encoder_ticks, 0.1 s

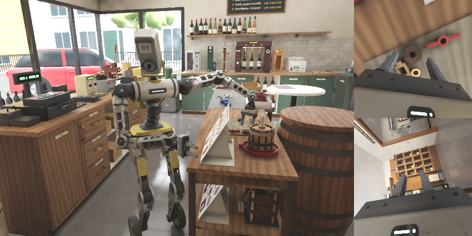R joints 23 8 -50 92 125 42 -15, 565 11 143, 98 19 0, 0 1 -100, 35. L joints 48 104 -88 67 -49 67 -125, 192 658 72, 7 -24 -97, -96 -28 0, 74. Torso joints 423. Base. Camera 1538 -542 645, -87 41 -28, 43 90 -2
2307,2139,1474,3099,3467,2521,1872,35,2593,3231,1046,2805,1491,2809,631,74,423,0,0,2048

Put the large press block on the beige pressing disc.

2307,2138,1474,3099,3467,2521,1872,35,2591,3225,1035,2802,1498,2800,626,74,423,0,0,2048
